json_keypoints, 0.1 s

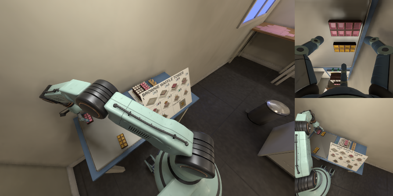R 553 298 78, 0 -24 -97, 87 -48 12, 110, tips 0 -64 146, 54 32 147, -54 31 147. Base. Camera 32 167 700, 48 -36 -80, -60 -80 0
{"arm": {"points": [553.0, 327.4, 193.9, 495.8, 329.3, 69.9, 609.3, 266.8, 85.2], "thumb": [0.0, -63.8, 146.4], "index": [54.4, 31.8, 146.7], "middle": [-54.4, 31.4, 147.0]}, "base": [0.0, 0.0, 0.000]}

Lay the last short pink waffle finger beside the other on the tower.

{"arm": {"points": [554.1, 329.0, 176.1, 497.3, 331.9, 51.7, 611.6, 269.2, 67.4], "index": [54.6, 31.8, 146.7], "middle": [-54.7, 31.4, 146.9]}}
